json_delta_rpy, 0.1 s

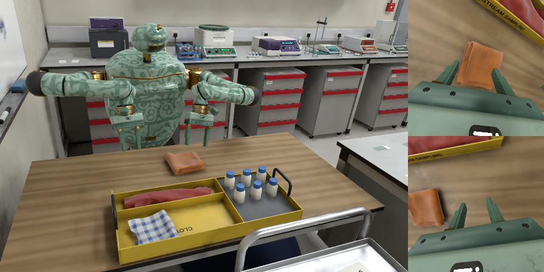R 532 -144 916, 37 3 -93, 8 -100 -1, 45. L 528 117 893, 36 -21 -91, 9 -96 26, 75. Base. Camera 1543 -262 1462, -83 34 -44, 35 93 5

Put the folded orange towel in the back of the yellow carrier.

{"right": {"position": {"x": -0.9, "y": 8.3, "z": -1.4}, "rotation": {"roll": -0.3, "pitch": -0.3, "yaw": -0.5}}, "left": {"position": {"x": -5.0, "y": 12.0, "z": 4.8}, "rotation": {"roll": 1.2, "pitch": -0.3, "yaw": -0.7}}}
